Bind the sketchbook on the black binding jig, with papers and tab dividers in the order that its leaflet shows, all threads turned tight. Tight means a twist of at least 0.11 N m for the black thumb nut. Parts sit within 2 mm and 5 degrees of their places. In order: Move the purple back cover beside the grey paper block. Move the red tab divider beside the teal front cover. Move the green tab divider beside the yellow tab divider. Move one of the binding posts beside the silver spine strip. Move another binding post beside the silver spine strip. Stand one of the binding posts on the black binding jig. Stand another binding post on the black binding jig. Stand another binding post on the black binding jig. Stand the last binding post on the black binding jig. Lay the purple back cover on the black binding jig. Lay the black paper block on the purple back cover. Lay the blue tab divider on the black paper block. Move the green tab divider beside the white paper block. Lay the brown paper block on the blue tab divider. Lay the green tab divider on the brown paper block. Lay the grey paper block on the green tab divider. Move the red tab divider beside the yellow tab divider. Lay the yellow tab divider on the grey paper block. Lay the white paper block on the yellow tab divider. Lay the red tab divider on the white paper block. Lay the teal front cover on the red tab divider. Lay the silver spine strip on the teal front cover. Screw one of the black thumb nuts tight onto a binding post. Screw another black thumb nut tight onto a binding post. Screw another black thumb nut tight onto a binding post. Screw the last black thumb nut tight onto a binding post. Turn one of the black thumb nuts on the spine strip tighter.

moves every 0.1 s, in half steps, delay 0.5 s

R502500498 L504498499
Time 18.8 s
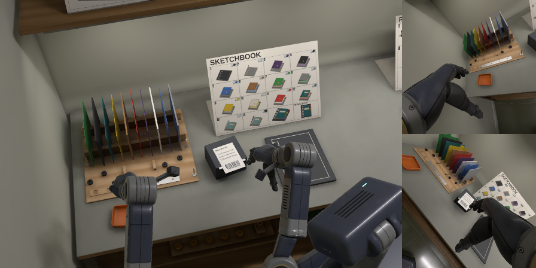C550 R534795453500600500447500585096t515488623i521606624m504606625r487607622l472604602e539788372 L444779424500600500554500416096t515512623i521394624m504394625r487393622l472396602e446775340

hold
Ri501500500r500489501l500498501
R504498501i502500500m501500500r500458494l502476507 L502498500
Rm502500500r502437467l506446496
Rm502500500r503449447l507439468
Ri501500500r502476456l505461455
Rr501496479l501489465
Rl500501483
Rr500500498
Rr500501496l501500497 Lm500502500
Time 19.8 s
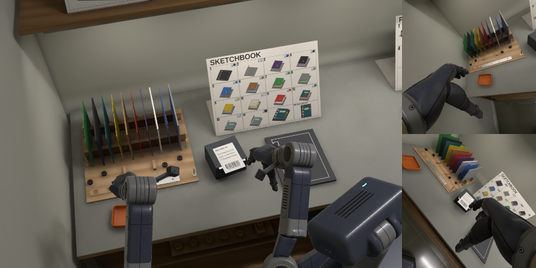C550 R535795453500600500447500585096t515488623i523605624m505606625r488551603l476563606e539788373 L444779424500600500554500416096t515512623i521394624m504394625r487393622l472396602e446775340

Li498500500m500519499r500511501l500502501
Rr500500498 Li496500500m500544485r500542494l502524507
Rr500500499 Li495500500m501555462r502564467l506554496
Lm502542456r503552448l507561468
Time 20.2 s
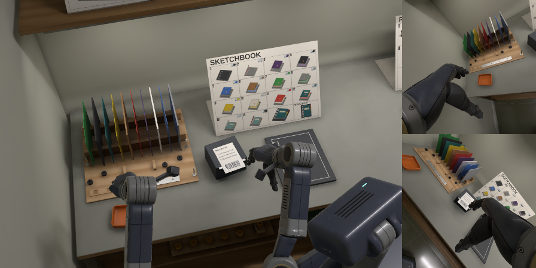C550 R535795453500600500447500585096t515488623i524605624m506606625r490539570l478539562e539788373 L444779424500600500554500416096t515512623i521394624m504394625r487393622l472396602e446774340

Li498500500m502518468r502522455l504538454
Lm501504487r501503476l502512463
Lm501501494l500500483
Lm500500496r500500498l501500495
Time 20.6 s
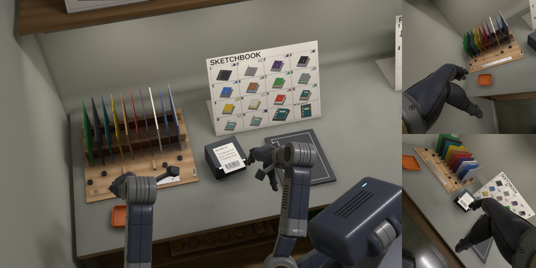C550 R535795453500600500447500585096t515488623i524605624m506606625r490540567l479539560e539788373 L444779424500600500554500416086t515512623i518395624m504427618r487422620l473410608e446774340

R502494498 L504492499r500500498
R502480498e500482500 L504480499l500500499e500482500
R504464499e500464500 L504464499e500464500
R504454499e500456502 L504452499e500456502
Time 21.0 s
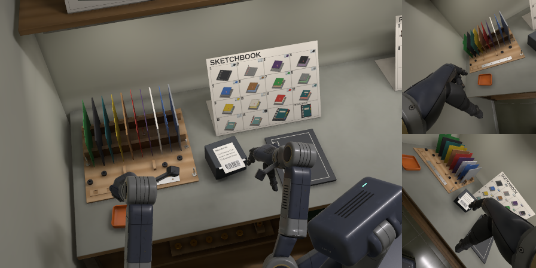C550 R535795453500600500447500585096t515488623i524605624m506606625r490540566l479539560e539788373 L444779424500600500554500416072t515512623i516395624m506456578r490460569l478461563e446774340

R504452499e499456504 L504452499e499456504
R502458500e500458502 L502458500e500460500
R502474500e502470498 L502472500e500472498
R502490500
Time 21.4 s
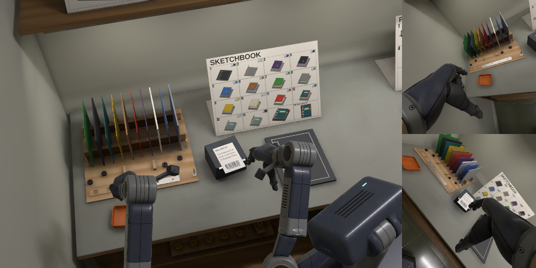C550 R534792453500600500447500585096t515488623i524605624m506606625r490540566l479539560e539784373 L444776424500600500554500416072t515512623i515395624m506456575r490460566l479461560e446770340

hold
hold
hold
hold
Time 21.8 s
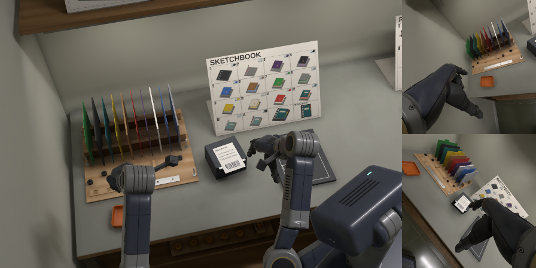C550 R535783453500600500447500585096t515488623i524605624m506606625r490540566l479539560e539775372 L444767424500600500554500416072t515512623i515394624m506456575r490460566l478461560e446762341

hold
R502496500
R499492506504498503500
R496486512507494505500e497504516
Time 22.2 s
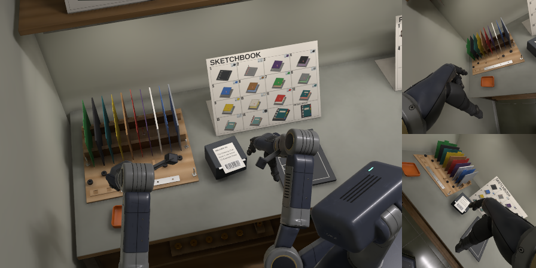C550 R534782453500600500447500585096t515488623i524605624m506606625r490540566l479539560e539775373 L444766424500600500554500416072t515512623i515394624m506456575r490460566l478461560e446761340

R495480517509492506500e496508524
R494474523511492506500e497506534
R491468529515488508500e496506538
R489462533517486509500e495508542
R488456537521484507500e498510552
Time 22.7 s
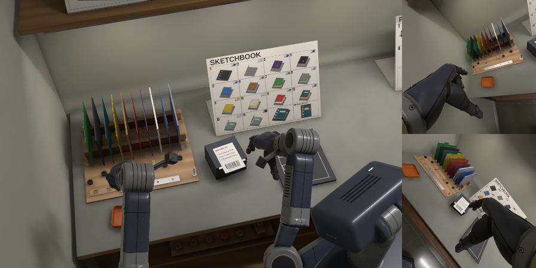C550 R534780455498600503445497583096t515488623i524605624m506606625r490540566l479539560e538775374 L444766424500600500554500416072t515512623i515394624m506456575r490460566l478461560e446762341

R488450539525480508500e500512561
R490446539527478506500e502512563
R492444539530476505500e505512568
R492444537534474503500e513516573
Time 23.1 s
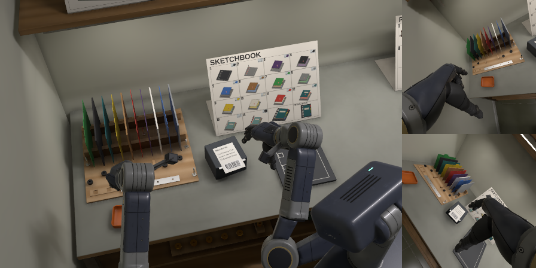C550 R531774462493599513438486577096t515488623i524605624m506606625r490540566l479539560e538777382 L444766424500600500554500416072t515512623i515394624m506456575r490460566l478461560e446761341

R492444535536472500500e518518576
R495444534537470496500e524516581
R497450530540468492500e530516582
R498456526540466490500e537518583
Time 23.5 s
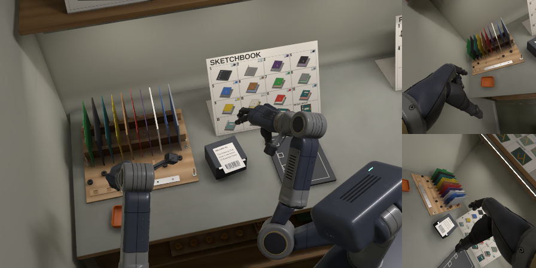C550 R527762471486594531428469561096t515488623i524605624m506606625r490540566l479539560e538779396 L444766424500600500554500416072t515512623i515394624m506456575r490460566l478461560e446762340

R499464522539464486500e545518584
R503474519539462482500e554516583
R505482517538464480500e564518583
R511486518536468479500e572516580
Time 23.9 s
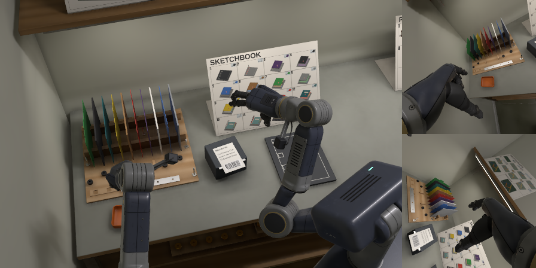C550 R525750479480583553415458532096t515488623i524605624m506606625r490540566l479539560e543782413 L444766424500600500554500416072t515512623i515394624m506456575r490460566l478461560e446761340

R517488519536474479500e581514576
R521486522533484483500e588510573
R523482522530496489500e591506565
R521478522527508494500e591500555
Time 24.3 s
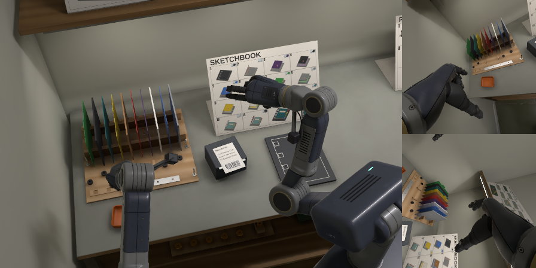C550 R525743485474568569406467496096t515488623i524605624m506606625r490540566l479539560e555786432 L444766424500600500554500416072t515512623i515394624m506456575r490460566l478461560e446762340

R517476521525514498500e588496546
R512480516524514502500e587494538
R508488513522512503500e584494530
R504498511520510503500e585492524
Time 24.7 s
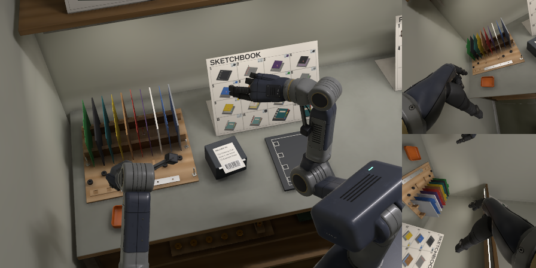C550 R528739490474553581403485479096t515488623i524605624m506606625r490540566l479539560e574788447 L444766424500600500554500416072t515512623i515394624m506456575r490460566l478461560e446762340

R503512509516508501500e586490520
R503526507512506500500e583490513
R503536507510502500500e582494505
R503546505507500497500e579492500
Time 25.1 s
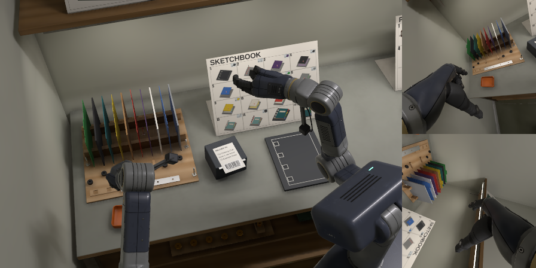C550 R531735494483537591402489487096t515488623i524605624m506606625r490540566l479539560e593786456 L444766424500600500554500416072t515512623i515394624m506456575r490460566l478461560e446761340

R506554503503498496500e574492495
R508560503499498496500e570492493
R510564502497498495500e566488492
R512566500494498497500e562488490
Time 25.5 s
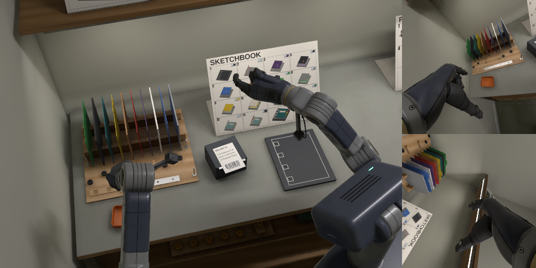C550 R531740497488528595401490491096t515488623i524605624m506606625r490540566l479539560e612784459 L444766424500600500554500416072t515512623i515394624m506456575r490460566l478461560e446761340

R514566498492498497500e555490486
R516564499490498496500e549490485
R519560497490498496500e547494485
R519554495490498496500e541494486
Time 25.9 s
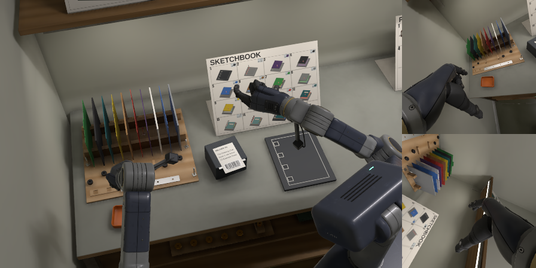C550 R532753498488528595401493490096t515488623i524605624m506606625r490540566l479539560e627782458 L444766424500600500554500416072t515512623i515394624m506456575r490460566l478461560e446762340

R517548495490498498500e534492487
R515542494490498498500e526492490
R513534494492500499500e522496491
R511526494494500499500e517496493
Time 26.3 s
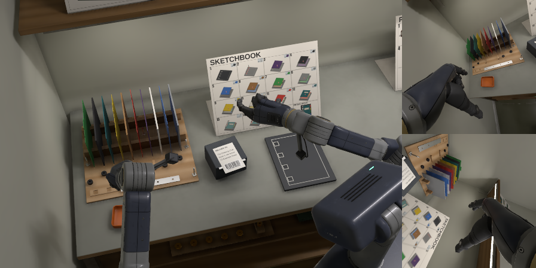C550 R536768497488534593401495489096t515488623i524605624m506606625r490540566l479539560e639780454 L444766424500600500554500416072t515512623i515394624m506456575r490460566l478461560e446762340

R507516495e509496495
R505508497498500500500
R502502498
hold
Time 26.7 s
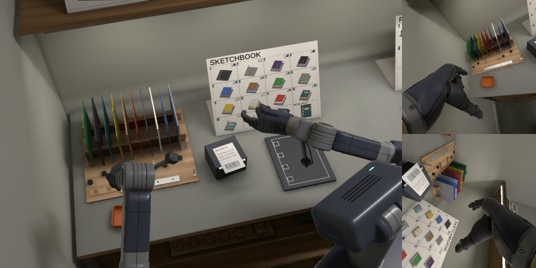C550 R539778496488540591401495488096t515488623i524605624m506606625r490540566l479539560e645779452 L444766424500600500554500416072t515512623i515394624m506456575r490460566l478461560e446761340

hold
hold
hold
hold
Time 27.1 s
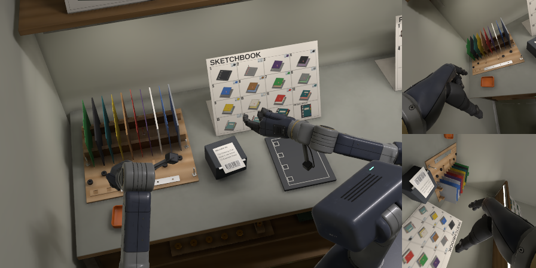C550 R540781496487542590401495488096t515488623i524605624m506606625r490540566l479539560e646779451 L444766424500600500554500416072t515512623i515394624m506456575r490460566l478461560e446761340

R503498496
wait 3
L502502498
L504514499498502502500
L510536500495508503500
L518560501495512503500
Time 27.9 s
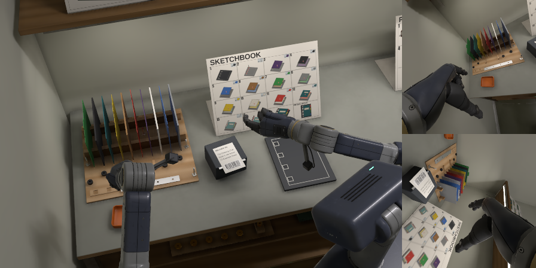C550 R540780496487542590401495488096t515488623i524605624m506606625r490540566l479539560e647778451 L444766424500600500554500416072t515512623i515394624m506456575r490460566l478461560e446761340

L530580501493518503500
L544596501493524505500
L561606500493528505500
L580610496496532501500
L600608496498538500500
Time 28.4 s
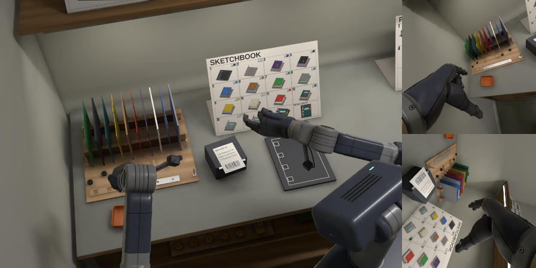C550 R540780496487542590401495488096t515488623i524605624m506606625r490540566l479539560e647778451 L445772425499600498550499414072t515512623i515394624m506456575r490460566l478461560e447766340

L617598492502542498500
L627582490507542497500e545584487
L634564487511540494500e550580490
L634544485513538492500e550568490
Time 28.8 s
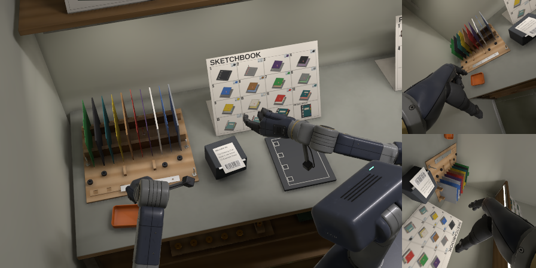C550 R540781496487542590401495488096t515488623i524605624m506606625r490540566l479539560e647778451 L456794425495600493533495406072t515512623i515394624m506456575r490460566l478461560e450782337

L624524483513534492500e548558491
L610510483513530492500e544548493
L590502484513524492500e538538492
L565496488511518492500e528528492
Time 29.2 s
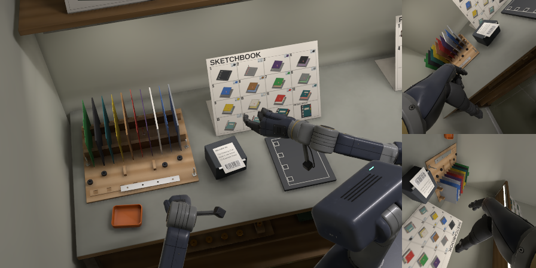C550 R540781496487542590401495488096t515488623i524605624m506606625r490540566l479539560e647778451 L482814423495600498502498400072t515512623i515394624m506456575r490460566l478461560e460800334

L540496492507510495500
L517498495503504496500
hold
L500500498500500500500
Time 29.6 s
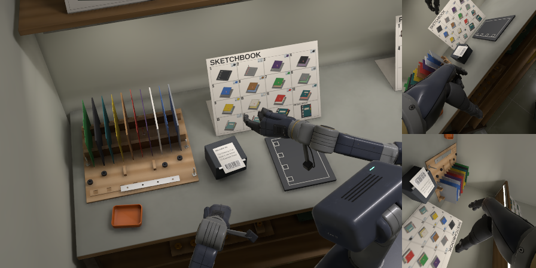C550 R540780496487542590401495488096t515488623i524605624m506606625r490540566l479539560e646778451 L509819420501600509478509403072t515512623i515394624m506456575r490460566l478461560e469811332

hold
hold
L500498498e520516503
Le549538508
